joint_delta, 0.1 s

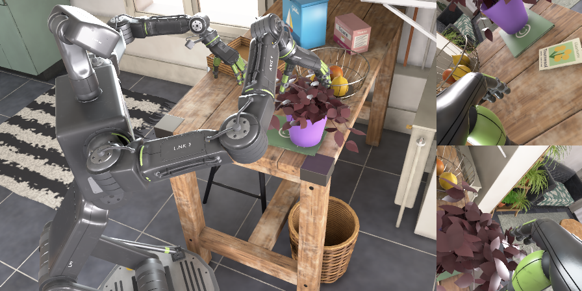R joints 103 22 -74 80 68 -92 54, 585 -78 272, 0 0 -100, 100 0 0, 96, tips 15 -12 123, 21 106 124, 4 106 125, -13 107 122, -28 104 102. L joints 85 74 -83 101 102 -58 -24, 479 323 91, 0 1 -100, -69 73 1, 88, tips 15 5 124, 21 -99 126, 4 -98 125, -13 -99 122, -28 -99 105. Torso joints 409. Camera 139 -993 949, 15 74 -66, 95 -28 -10

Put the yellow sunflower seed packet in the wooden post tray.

L480467504522515499457499t500500500i500500500m500500500r500500500l500500500
